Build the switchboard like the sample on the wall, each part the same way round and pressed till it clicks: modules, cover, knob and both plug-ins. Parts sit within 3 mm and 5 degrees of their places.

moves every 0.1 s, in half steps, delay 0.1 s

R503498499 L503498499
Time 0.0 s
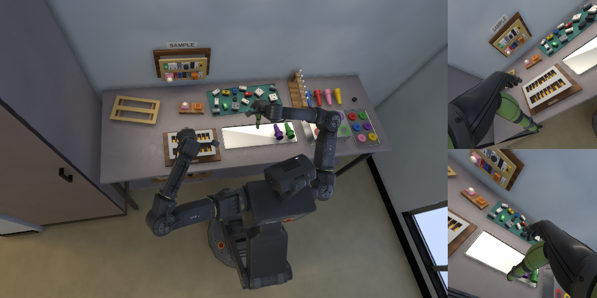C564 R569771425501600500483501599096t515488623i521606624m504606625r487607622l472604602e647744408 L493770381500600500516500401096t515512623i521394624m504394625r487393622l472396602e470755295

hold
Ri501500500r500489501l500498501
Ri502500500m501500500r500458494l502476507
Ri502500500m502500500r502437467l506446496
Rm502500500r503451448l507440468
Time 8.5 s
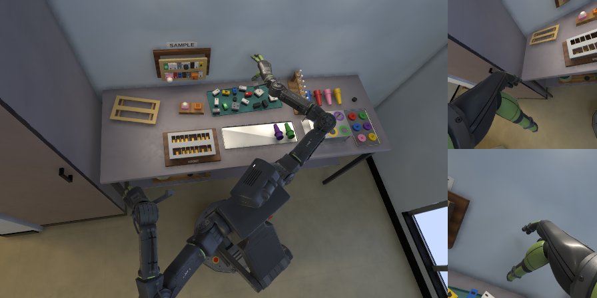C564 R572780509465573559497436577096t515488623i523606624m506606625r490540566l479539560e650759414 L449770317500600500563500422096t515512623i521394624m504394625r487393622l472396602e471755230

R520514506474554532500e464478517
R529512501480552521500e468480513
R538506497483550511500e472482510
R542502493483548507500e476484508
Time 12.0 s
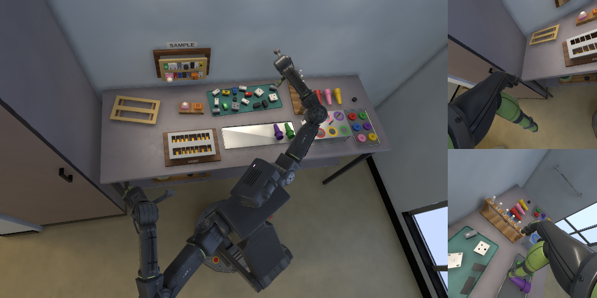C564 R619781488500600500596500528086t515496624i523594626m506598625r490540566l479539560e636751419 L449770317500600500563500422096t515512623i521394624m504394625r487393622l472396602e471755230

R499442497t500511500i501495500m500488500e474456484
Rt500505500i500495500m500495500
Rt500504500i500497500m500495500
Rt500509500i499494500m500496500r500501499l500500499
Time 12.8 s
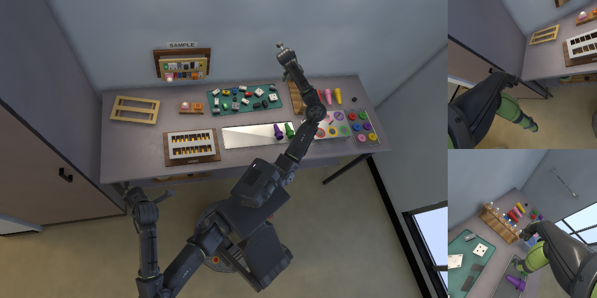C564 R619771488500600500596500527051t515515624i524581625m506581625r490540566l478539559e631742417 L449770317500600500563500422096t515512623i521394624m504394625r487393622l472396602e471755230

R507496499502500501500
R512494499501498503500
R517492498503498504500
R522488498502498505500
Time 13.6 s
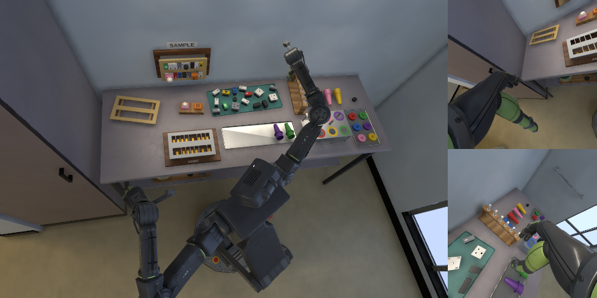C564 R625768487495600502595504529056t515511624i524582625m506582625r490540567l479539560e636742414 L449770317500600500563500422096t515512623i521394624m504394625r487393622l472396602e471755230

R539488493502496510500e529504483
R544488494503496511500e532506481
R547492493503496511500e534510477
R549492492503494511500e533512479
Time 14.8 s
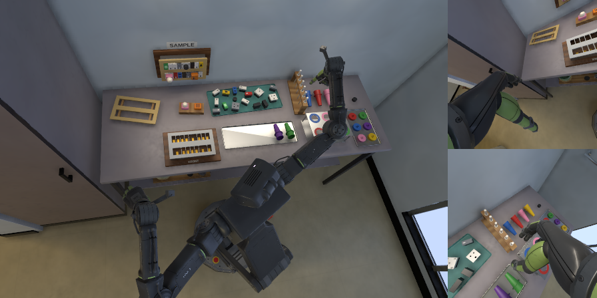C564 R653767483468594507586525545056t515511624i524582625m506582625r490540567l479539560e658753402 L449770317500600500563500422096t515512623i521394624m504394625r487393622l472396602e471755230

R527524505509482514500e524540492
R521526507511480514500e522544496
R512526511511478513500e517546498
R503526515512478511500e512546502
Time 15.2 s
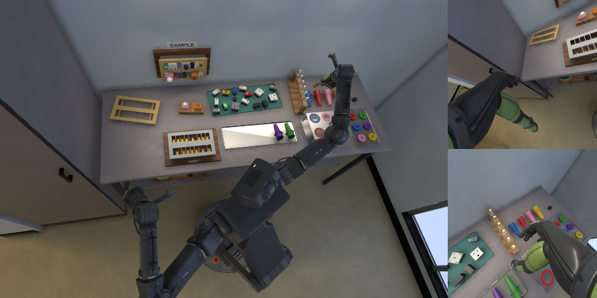C564 R660772484457590509576531557056t515511624i524582625m506582625r490540567l479539560e664762400 L449770317500600500563500422096t515512623i521394624m504394625r487393622l472396602e471755230

R494524520514476512500e508544506
R486522522517474511500
R477518526518474509500
R468510531520474508500e495538518
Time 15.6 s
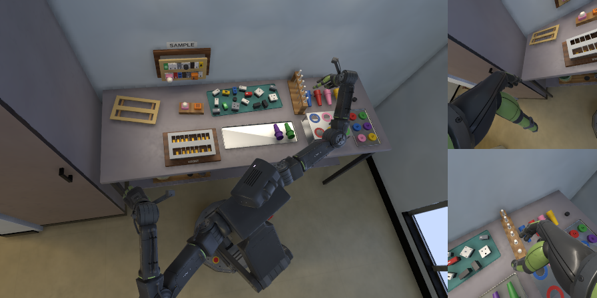C564 R661778488445583509559531575056t515511624i524582625m506582625r490540567l479539560e666772401 L449770317500600500563500422096t515512623i521394624m504394625r487393622l472396602e471755230

R460506533521470507500e488540523 L496500500
R448502534523466503500e484534530
R430500536523460499500
R407500535522450491500e464524542
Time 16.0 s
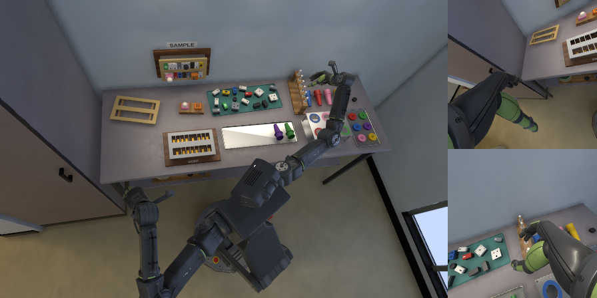C564 R653780495439579508538520590056t515511624i524582625m506582625r490540567l479539560e663780406 L449770317500600500563500422096t515512623i521394624m504394625r487393622l472396602e471755230

R381500533524438483500e452516554 Le500498500
R356498529529426474500e437506560
R340488518533416467500e431494559 Le500502500
R335482505535414462500e426482556
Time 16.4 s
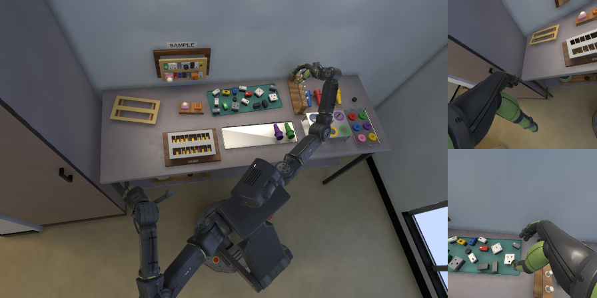C564 R629781501447585497495500600056t515511624i524582625m506582625r490540567l479539560e653784417 L449770317500600500563500422096t515512623i521394624m504394625r487393622l472396602e471755230

R340472496537414459500e418472550
R337468485537414454500e410458548
R348466480529426452500e406444537
R381474481511454456500e415438521
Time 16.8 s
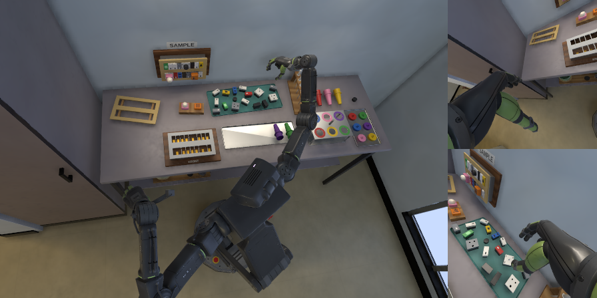C564 R595777501479598497433488574056t515511624i524582625m506582625r490540567l479539560e635777429 L449770317500600500563500422096t515512623i521394624m504394625r487393622l472396602e471755230

R423490487493494462500e429440511
R468508497478536468500e444454505
R505520507472566476500e457468500
R526522511475578483500e470474500
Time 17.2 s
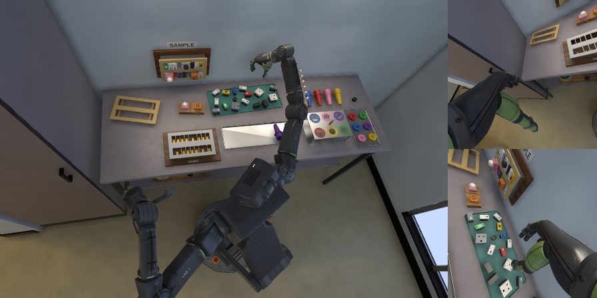C564 R578775498509599492427512567056t515511624i524582625m506582625r490540567l479539560e619765432 L448770317500600500563499422096t515512623i521394624m504394625r487393622l472396602e471755230

R534520513481580485500e477480497
R536514514487578486500e478484495
R538510513493576487500e483486498
R541506512497574489500e484488496
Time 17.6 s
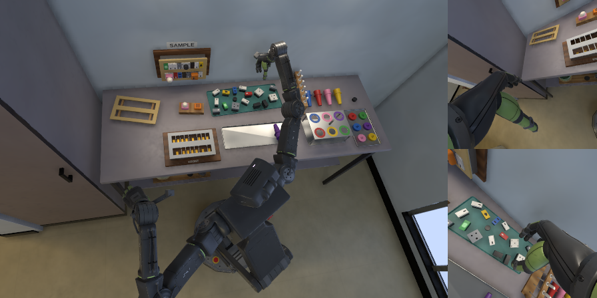C564 R583779500510596472471530591056t515511624i524582625m506582625r490540567l479539560e613760432 L448770317500600500563500422096t515512623i521394624m504394625r487393622l472396602e471755230

R544502511501572489500e486488497
R545496510506568489500e488488496
R543492509508564488500e487488495
R544490507510560489500e488488496
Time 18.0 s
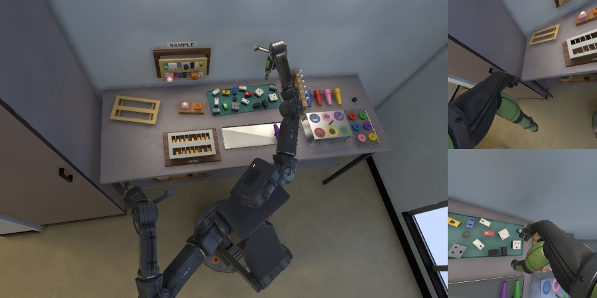C564 R593780503500595469531530590056t515511624i524582625m506582625r490540567l479539560e610757431 L448770317500600500563500422096t515512623i521394624m504394625r487393622l472396602e471755230

R544486507512558490500
R541486503514554491500
R538484501514548489500
R538482501514544489500
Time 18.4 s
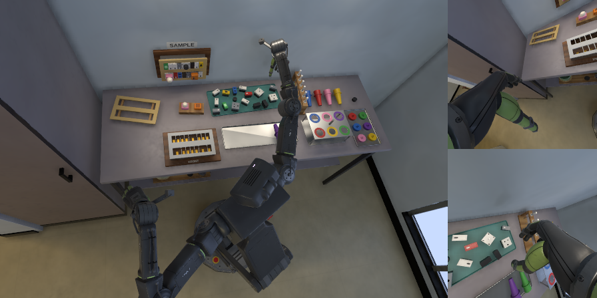C564 R602778505495597478569519570056t515511624i524582625m506582625r490540567l479539560e607755431 L448770317500600500563500422096t515512623i521394624m504394625r487393622l472396602e471755230

R534482500514540491500
R530482498513536493500
R528482499513530493500
R524484497512526495500
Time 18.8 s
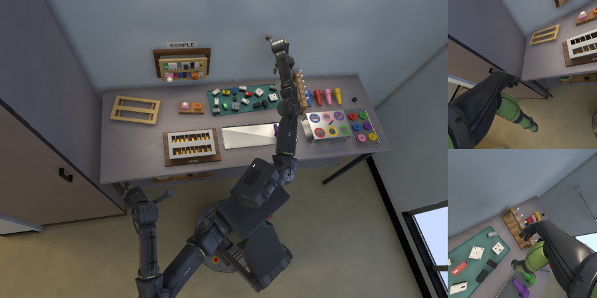C564 R609775506496599489586509549056t515511624i524582625m506582625r490540567l479539560e606754430 L448770317500600500563500422096t515512623i521394624m504394625r487393622l472396602e471755230

R522486498509522496500e497490494
R517490498507518495500e493490496
R513490498506514497500
R508492497504508497500
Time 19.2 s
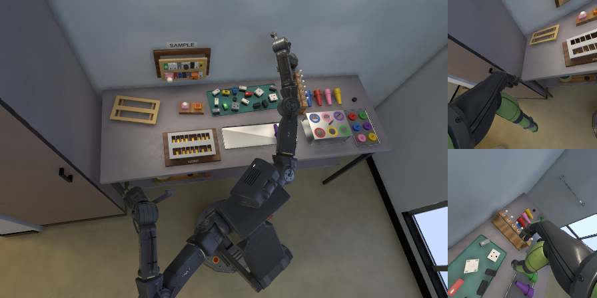C564 R614772506499600497594502533056t515511624i524582625m506582625r490540567l479539560e605752429 L448770317500600500563500422096t515512623i521394624m504394625r487393622l472396602e471755230

R504494497503504499500
hold
R501500498500500500500
hold
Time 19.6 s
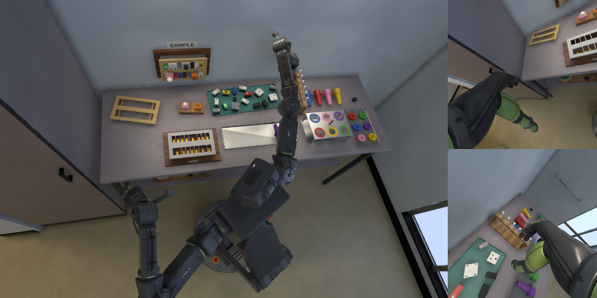C564 R615771506500600500596500527056t515511624i524582625m506582625r490540567l479539560e605752429 L448770317500600500563500422096t515512623i521394624m504394625r487393622l472396602e471755230

R500498500
R500508500
R500532500
R503562499
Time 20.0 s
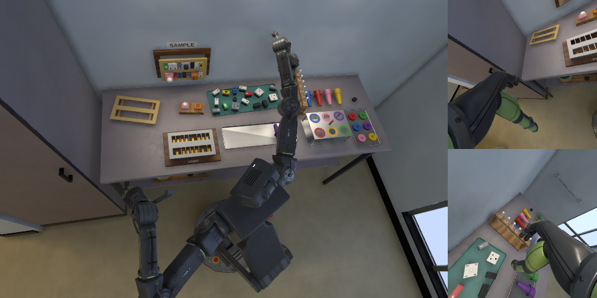C564 R615772506500600500596500528056t515511624i524582625m506582625r490540567l479539560e606753429 L448770317500600500563500422096t515512623i521394624m504394625r487393622l472396602e471755230

R503592499
R502612501
R502618501e553552503
R500618500e540546501
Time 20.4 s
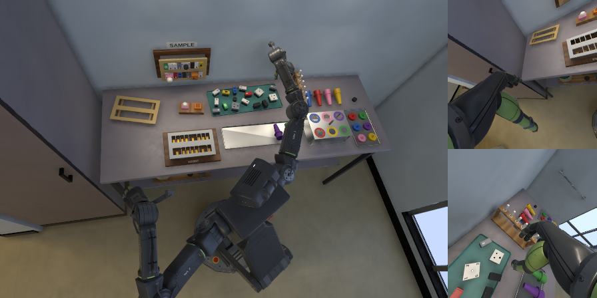C564 R616791506500600500596500527056t515511624i524582625m506582625r490540567l479539560e620762431 L449770317500600500563500422096t515512623i521394624m504394625r487393622l472396602e471755230

R498618499e528546503
R498608499e519542503
R498584499
R501554498
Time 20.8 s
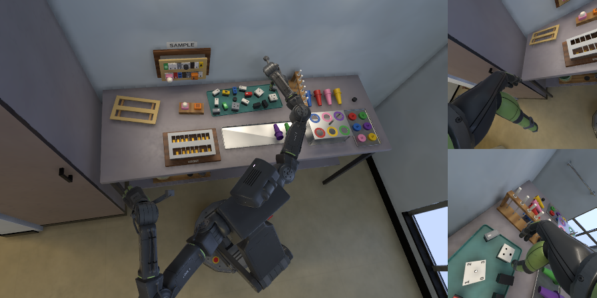C564 R616816506500600500596500527056t515511624i524582625m506582625r490540567l479539560e627772431 L449770317500600500563500422096t515512623i521394624m504394625r487393622l472396602e471755230

R501522498
R501504498
hold
hold
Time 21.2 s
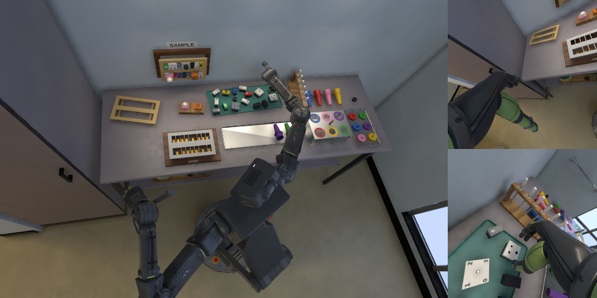C564 R616824506500600500596500527056t515511624i524582625m506582625r490540567l479539560e628775431 L449770317500600500563500422096t515512623i521394624m504394625r487393622l472396602e471755230

hold
R504524497498498499500
R507550495
R506550497499500497500
R501534498
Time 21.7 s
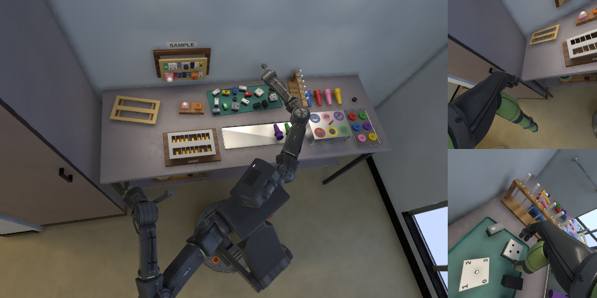C564 R617829505500600499596500528056t515511624i524582625m506582625r490540567l479539560e629777431 L448770317500600500563500422096t515512623i521394624m504394625r487393622l472396602e471755230

R498520499
R498510499
R499504497
hold
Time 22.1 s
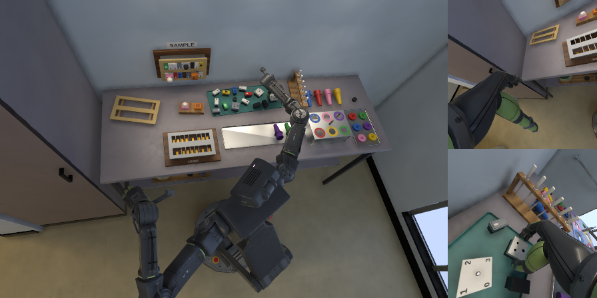C564 R617835505501600499596499528056t515511624i524582625m506582625r490540567l479539560e629779432 L448770317500600500563500422096t515512623i521394624m504394625r487393622l472396602e471755230

hold
R500498500
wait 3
Rt500512500i500488500m500488500
R501498498
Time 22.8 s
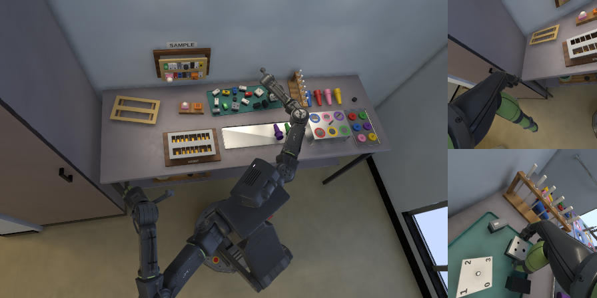C564 R617835505501600499596499528056t515511624i524582625m506582625r490540567l479539560e629779432 L449770317500600500563500422096t515512623i521394624m504394625r487393622l472396602e471755230

Rt500512500i500488500m500488500
Rt501509498i499497499m500497498r500500499l500500499
R500498500t502529492i498489497m500489495r500500497l500500498
Rt505545483i498480494m499481492l500500497
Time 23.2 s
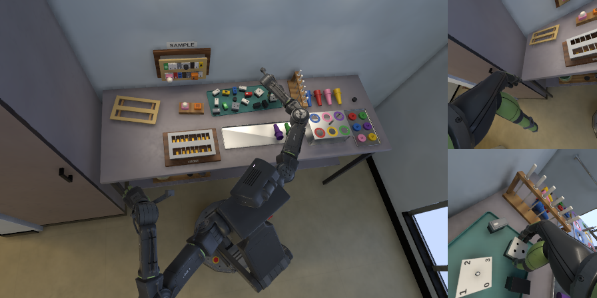C564 R617835505501600499596499528043t515516625i524574626m506574626r490540567l479539560e629779432 L449770317500600500563500422096t515512623i521394624m504394625r487393622l472396602e471755230

Rt505547480i498475493m499477491r500500497
Rt505547480i498473492m499475491r500500497l501500497
Rr500500497
Rr500500497l501501498
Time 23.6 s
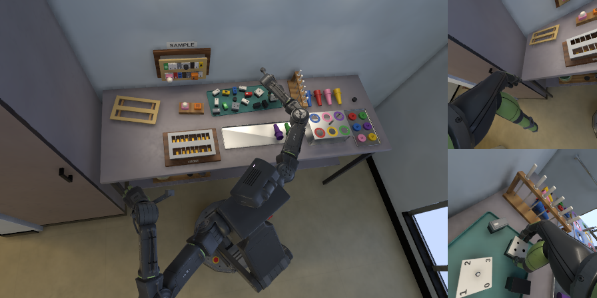C564 R617835505501600499596499528041t515519624i524575625m506575625r490540563l479539556e629779432 L449770317500600500563500422096t515512623i521394624m504394625r487393622l472396602e471755230

Rr500500497l500500498
hold
R499484497r500501497l500500498
R499458497
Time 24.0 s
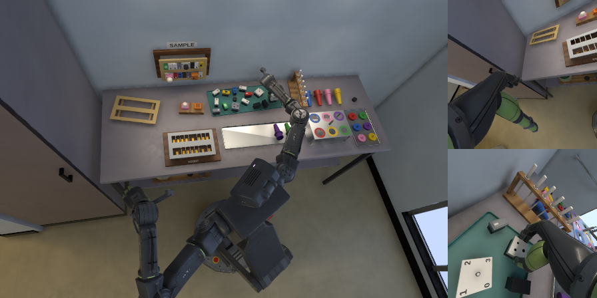C564 R617835505501600499596499528040t515519624i524575625m506575625r491540559l479539553e629779432 L449770317500600500563500422096t515512623i521394624m504394625r487393622l472396602e471755230

R494426495499496502500
R486400488499490502500r499501499l500501499e505460494
R461408471500476500500
R430440448501458498500
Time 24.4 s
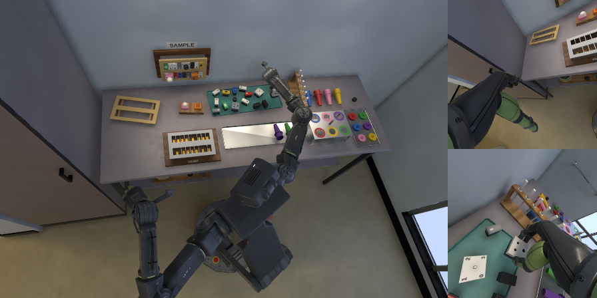C564 R615822504500600498595500531040t515519624i524575625m506575625r490541557l479540552e630774431 L449770317500600500563499422096t515512623i521394624m504394625r487393622l472396602e471755230

R411472433500446500500r500501499l500501499
R402488429500442500500
R400496428500440500500
R397498429499440502500e507494495
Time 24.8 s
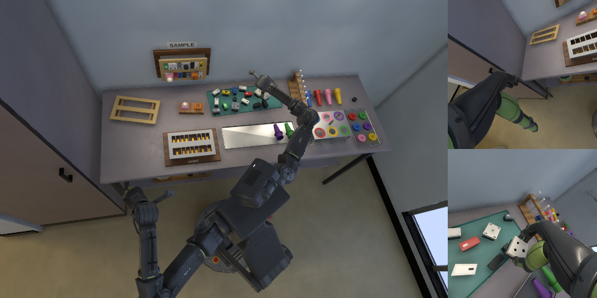C564 R595813489502600500574499567040t515519624i524575625m506575625r490542556l478541551e637773427 L449770317500600500563500422096t515512623i521394624m504394625r487393622l472396602e471755230

R396498428499440502500e498490499
R396496426499438502500e492492503
R398496427499438502500e487490504
R398496427500440500500
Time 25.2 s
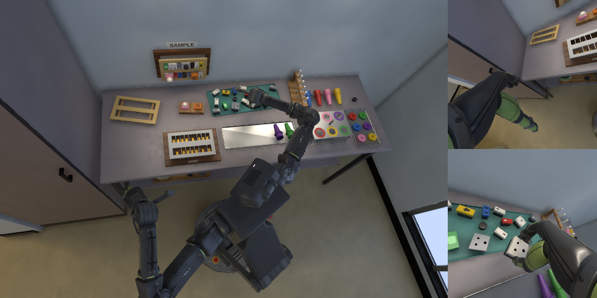C564 R574813474501600500537499593040t515519624i524575625m506575625r490542556l478541551e637772427 L448770317500600500563500422096t515512623i521394624m504394625r487393622l472396602e471755230

R398496427500440500500
R397496429497438501500
R399496430497440501500e462484512
R400498428499440502500e458482512
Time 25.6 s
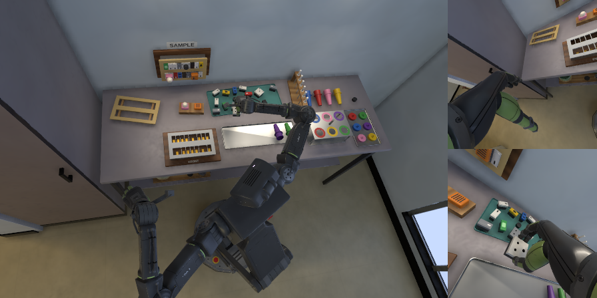C564 R552812458501600500492500600040t515519624i525575625m506575625r490542556l478541551e631769429 L448770317500600500563500422096t515512623i521394624m504394625r487393622l472396602e471755230

R400496428499440502500e453482512
R400496428499440502500e446486513
R400496428499440502500e440488512
R402496429499440502500e436490510
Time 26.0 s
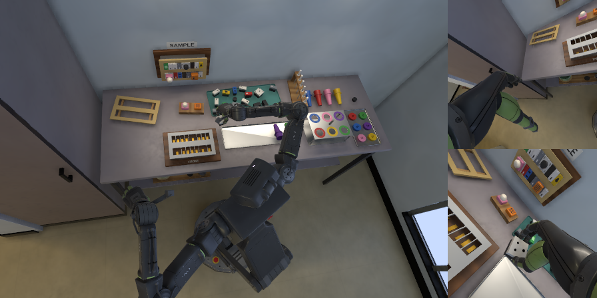C564 R530812442501600501449500586040t515519624i525575625m506575625r490542556l478541551e620765432 L448770317500600500563500422096t515512623i521394624m504394625r487393622l472396602e471755230

R401496431499440502500e433492508
R399496430499440502500e427496507
R400496428499440502500e421500504
R400496428499440502500e417502500
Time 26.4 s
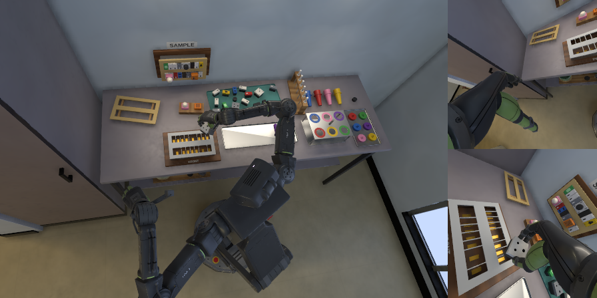C564 R508811426500600500416500555040t515519624i525575625m506575625r490542556l478541551e605763434 L448770317500600500563500422096t515512623i521394624m504394625r487393622l472396602e471755230

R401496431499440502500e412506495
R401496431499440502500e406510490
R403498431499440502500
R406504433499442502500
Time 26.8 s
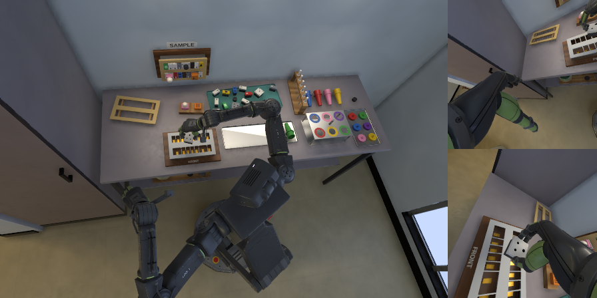C564 R487810411500600500401500513040t515519624i525575625m506575625r490542556l478541551e586764432 L448770317500600500563500422096t515512623i521394624m504394625r487393622l472396602e471755230

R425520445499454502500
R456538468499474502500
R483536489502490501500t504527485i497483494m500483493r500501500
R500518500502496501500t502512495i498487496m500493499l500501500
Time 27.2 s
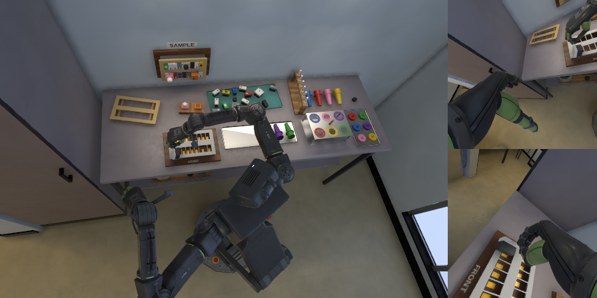C564 R472816401500600499401500484000t517552614i523558621m505553618r490542556l478541551e569771429 L448770317501600500563499422096t515512623i521394624m504394625r487393622l472396602e471755230

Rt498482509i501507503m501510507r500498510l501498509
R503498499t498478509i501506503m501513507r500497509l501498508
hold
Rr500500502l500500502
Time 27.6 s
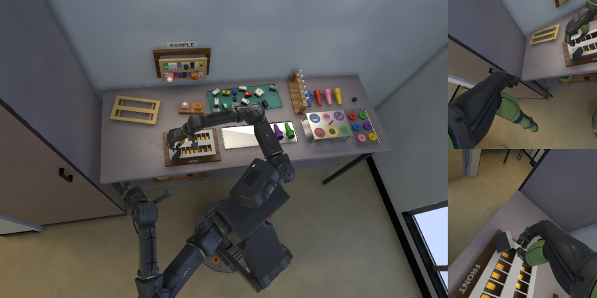C564 R473817401500600500401500483005t516541621i523562624m506559623r490540564l479539557e568772429 L448770317500600500563500422096t515512623i521394624m504394625r487393622l472396602e471755230

R504494502t499490501i500507500m500508500r500500501
R504484500t500480500i500519500m500519500r500500501
R504472500t500481500
R503464499
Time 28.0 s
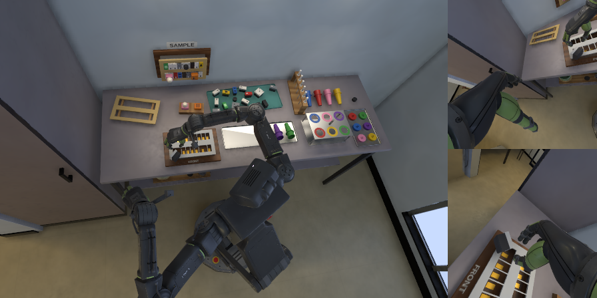C564 R472815401500600500401500483042t515519624i523576626m507576625r490540566l479539559e568772429 L448770317501600500563500422096t515512623i521394624m504394625r487393622l472396602e471755230

R503460499
R503464499
R502474501
hold
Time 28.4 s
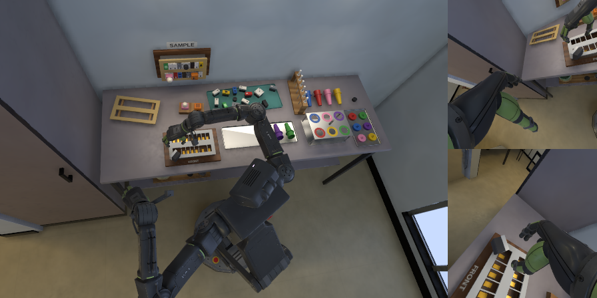C564 R472808401500600500401500483057t515510624i523582625m507582625r490540566l479539559e568768428 L448770317501600500563500422096t515512623i521394624m504394625r487393622l472396602e471755230

hold
R504498500
hold
R505498498498496499500i500501500m500501500
R515498492490488497500
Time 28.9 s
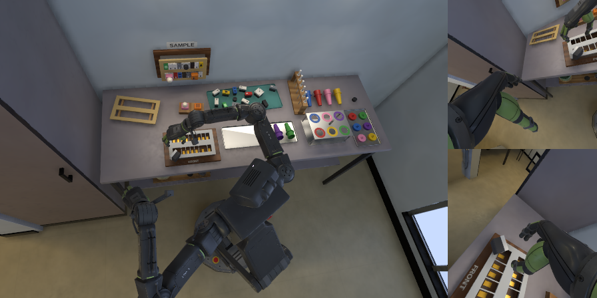C564 R473808401500600500401500483057t515510624i523582625m507582625r490540566l479539559e568768428 L448770317501600500563500422096t515512623i521394624m504394625r487393622l472396602e471755230

R525498486482478495500
R537498481474468493500
R545498474467460490500
R549500471465456484500
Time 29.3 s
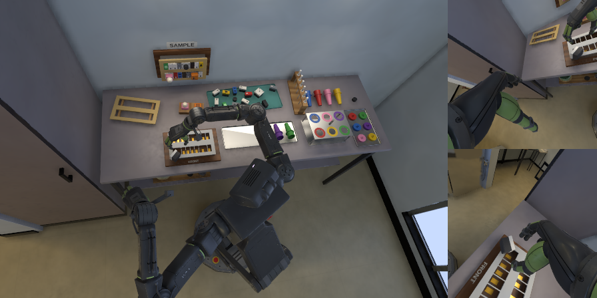C564 R477807397504599488405500468058t515510624i523583625m507583625r490540566l479539559e569773430 L448770317501600500563500422096t515512623i521394624m504394625r487393622l472396602e471755230

R548500469467454481500e479528493
R545500465468454479500
R545500465472456476500
R545500465474456473500
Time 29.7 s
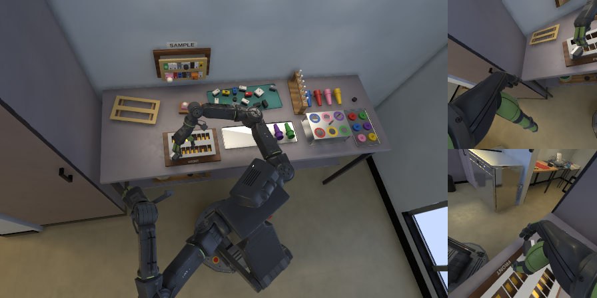C564 R487807391521593471419500442058t515510624i523583625m507583625r490540566l479539559e566781429 L448770317501600500563500422096t515512623i521394624m504394625r487393622l472396602e471755230

R543500468477460475500
R533500475483468480500
R524500483489478486500
R514500491496490491500
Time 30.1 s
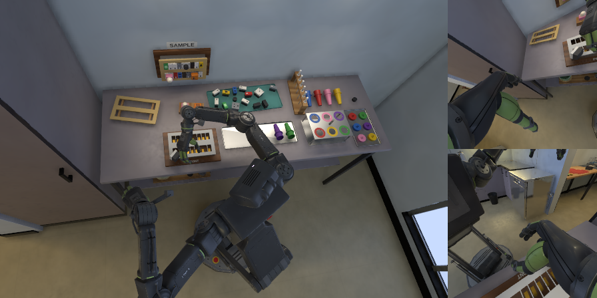C564 R497807383549580465442500418058t515510624i523583625m507583625r490540566l479539559e558785425 L448770317501600500563499422096t515512623i521394624m504394625r487393622l472396602e471755230

hold
R503498499500500500500
hold
hold
hold
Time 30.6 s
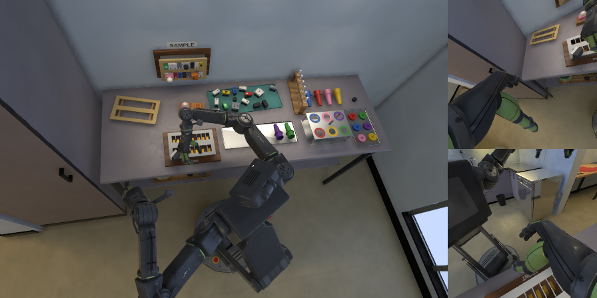C564 R499807382554577466446500416058t515510624i523583625m507583625r490540566l479539559e556786424 L448770317501600500563499422096t515512623i521394624m504394625r487393622l472396602e471755230

R504498500
hold
R504498500
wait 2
B502501500
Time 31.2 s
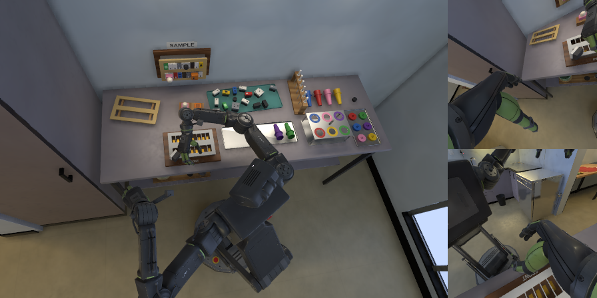C564 R499807382554577466446500416058t515510624i523583625m507583625r490540566l479539559e557786424 L448770317501600500563500422096t515512623i521394624m504394625r487393622l472396602e471755230

B510506500
B524514499
B536521499
B543525499
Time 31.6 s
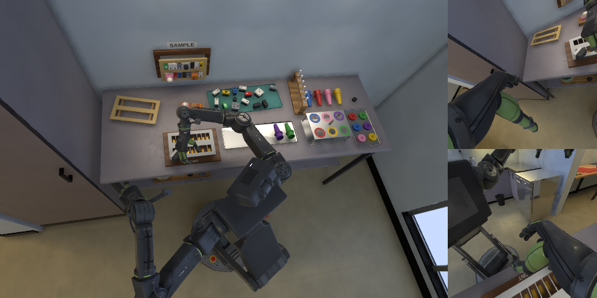C564 R496806383553578466446500416058t515510624i523583625m507583625r490540566l479539559e552786426 L445769318500600500563500422096t515512623i521394624m504394625r487393622l472396602e466755232

B544525500
B538522500
B525515500
B510506499
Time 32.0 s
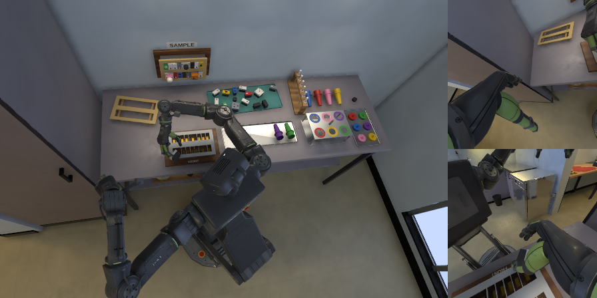C564 R471808393554577465446500416058t515510624i523583625m507583625r490540566l479539559e532786433 L420771328501600500563499422096t515512623i521394624m504394625r487393622l472396602e446755240

hold
hold
hold
hold
